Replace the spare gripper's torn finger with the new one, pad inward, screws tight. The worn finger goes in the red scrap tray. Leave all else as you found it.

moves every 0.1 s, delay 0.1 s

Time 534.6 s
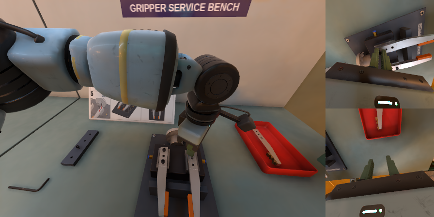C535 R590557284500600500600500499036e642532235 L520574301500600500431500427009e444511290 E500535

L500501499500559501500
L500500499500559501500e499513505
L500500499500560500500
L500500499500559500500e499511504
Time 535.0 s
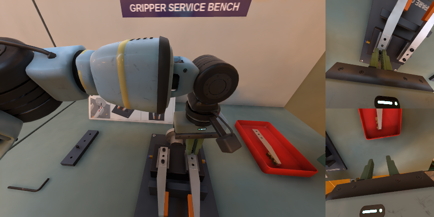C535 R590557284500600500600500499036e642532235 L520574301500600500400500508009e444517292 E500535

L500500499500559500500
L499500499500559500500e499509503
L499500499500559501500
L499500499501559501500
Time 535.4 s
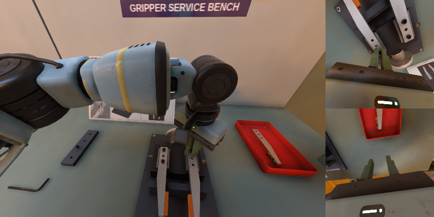C535 R590557284500600500600500499036e642532235 L520574301501600500444500583009e443522294 E500535

L499500500500559500500e500508502
L499500500500559500500
L499500500501559500500
L499500500501560501500e500509502
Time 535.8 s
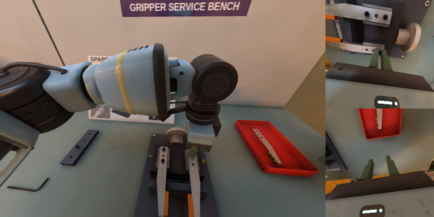C535 R590557284500600500600500499036e642532235 L520574301501600500529500596008e444526295 E500535

L499500500501560501500
L499500500500559500500e501504501
L499500500500559500500
L499500500501559500500
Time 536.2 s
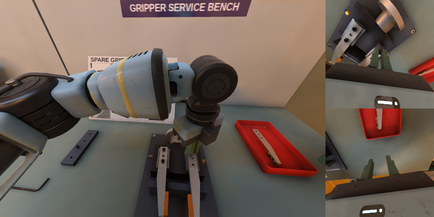C535 R590557284500600500600500499036e642532235 L520574301500600500593500537008e444530296 E500535

L499500500501559500500
L500500500500559500500e501505501
L500500500500560500500
L500500500501560500500
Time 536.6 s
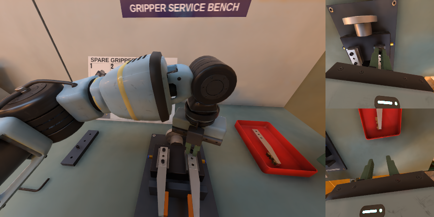C535 R590558284500600500600500499036e642532235 L520575301500600500587500451008e445534297 E500535

L500500500501555500500e501502501
L500500500500534500500
L500500500500512500500
hold
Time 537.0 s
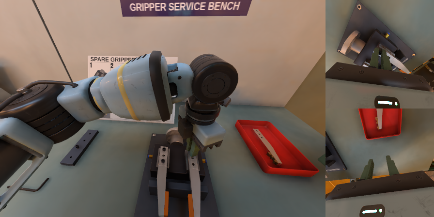C535 R590557283500600500600500499036e642532235 L520574301500600500531500405008e445534297 E500535

hold
L500500500500475500510e499486498
L500500500500450500500e498481497
L500499500500441500500
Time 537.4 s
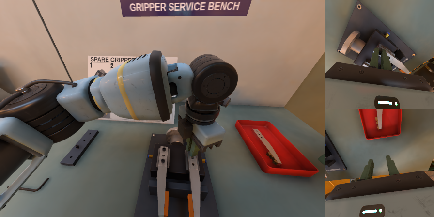C535 R590557284500600500600500499036e642532235 L520575301500600500543500410011e445533296 E500535

L500500500499441500500e498491498
L500499500500441500500
L500500500500441500500
L500500500500441500500e499492498
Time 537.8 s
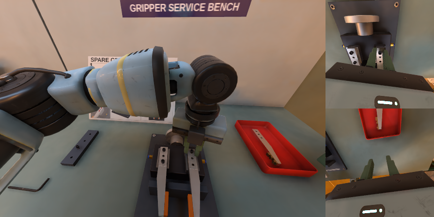C535 R590557284500600500600500499036e642532235 L520574301500600500597500476018e444527295 E500535

L500500500500441500500
L500499500500441500500e499489497
L500500500499441500500
L500500500500444499500e499490497
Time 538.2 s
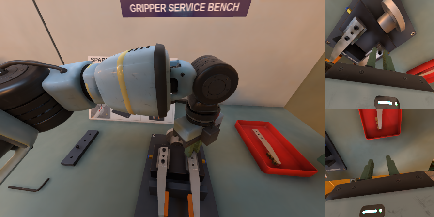C535 R590557284500600500600500499036e642532235 L520574301500600500579500561018e444524294 E500535

L500500500500447500500
L500499500500446500500
L500499500499443500500
L500500500499441499500
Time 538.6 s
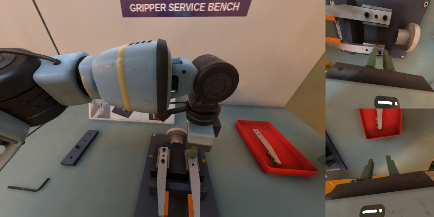C535 R590557284500600500600500499036e642532235 L520574301500600500508500600018e444520293 E500535

L500500500500441500500e500489496
L500500500500441500500
L501499500500441500500e502486494
L500500500499441500500
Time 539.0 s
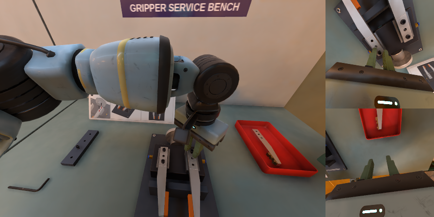C535 R590557284500600500600500499036e642532235 L520574301500600500427500569018e444516292 E500535

L500500500500441500500e502485493
L500500500500441500500
L500499500500441499500e503483491
L500500500500440499500
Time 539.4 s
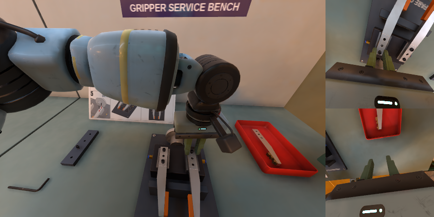C535 R590557284500600500600500499036e642532235 L520574301499600500401499487018e445510289 E500535

L500500500500441500500
L500500500499441500500e506483489
L500500500500442500500
L500499500500459500500
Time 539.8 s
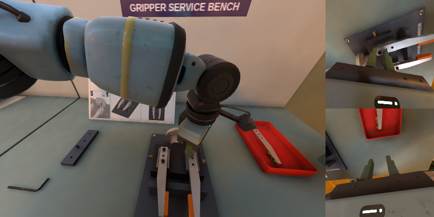C535 R590557284500600500600500499036e642532235 L520574301500600500449500414018e447502284 E500535

L500499500500482500500
hold
hold
L500501500500525500482
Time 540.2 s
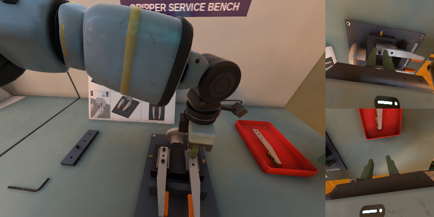C535 R590557284500600500600500499036e642532235 L520574301500600500484500401018e448499282 E500535

L500501500500550500500e494513510
L500500500500559500500
L500500500500560500500e494516510
L500500500500559500500
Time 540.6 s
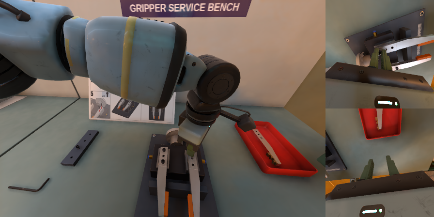C535 R590557284500600500600500499036e642532235 L520574301500600500432500427009e446504286 E500535

L500500500500559500500e496515508
L500500500500559500500
L500500500500559500500e497514507
L500500500500559500500
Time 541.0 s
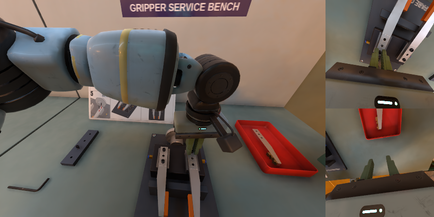C535 R590557284500600500600500499036e642532235 L520574301500600500400500507009e445511290 E500535

L500500500500559500500e498514506
L500500500500559500500
L500500500500559500500e499513505
L500500500500559500500
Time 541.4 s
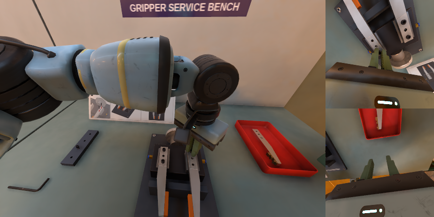C535 R590557284500600500600500499036e642532235 L520574301500600500443500582009e444517292 E500535

L500500500500560500500e500509503
L500500500500559500500
L500500500501559500500
L500500500501559500500e501510503
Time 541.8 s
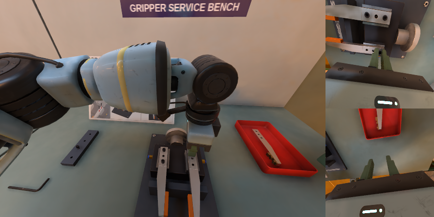C535 R590557284500600500600500499036e642532235 L520574301500600500529500596009e444522294 E500535

L500500500500559500500
R500500500 L500500500500560500500e501508502
L500500500500559500500
L500500500500559500500e501505501
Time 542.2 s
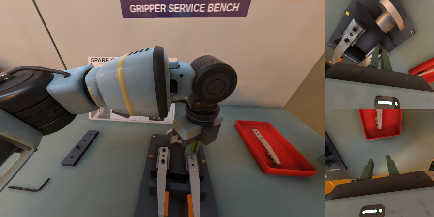C535 R590558284500600500600500499036e642532235 L520574301500600500593500537009e444527295 E500535

L500500500500559500500
L500500500501560500500
L500500500501559500500e499506501
L500500500500559500500
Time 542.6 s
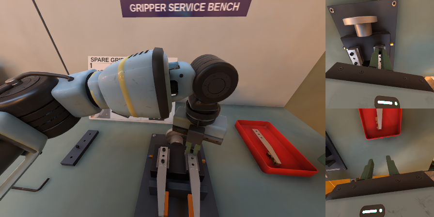C535 R590557284500600500600500499036e642532235 L520574301500600500587500451009e445530296 E500535

L500500500500555500500
L499500500500534500500
L499500500500512500500
hold
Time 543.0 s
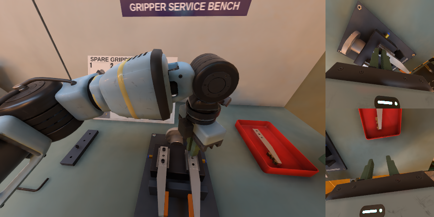C535 R590557284500600500600500499036e642532235 L520574301500600500531500405009e445532296 E500535

hold
L500500500500475500510e499494499
L500499500500450500500
L500499500500441500500
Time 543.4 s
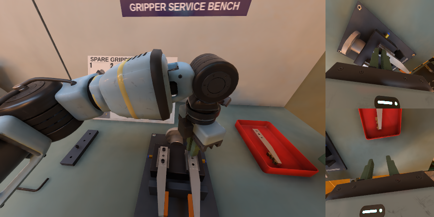C535 R590557284500600500600500499036e642532235 L520574301500600500543500410011e445532296 E500535

L500501500499441500500e499494499
L500501500499441500500
L500500500500441500500e497491498
L500500499500441500500
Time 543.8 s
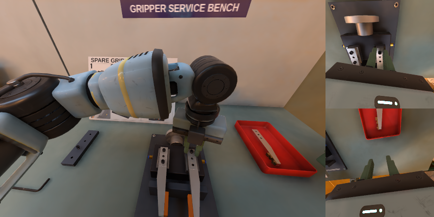C535 R590558284500600500600500499036e642532235 L520575301500600500597500476019e444530296 E500535

L500499500500441500500e500491498
L500499500500441500500
L500500500500440500500e499489497
L500500500500441500500
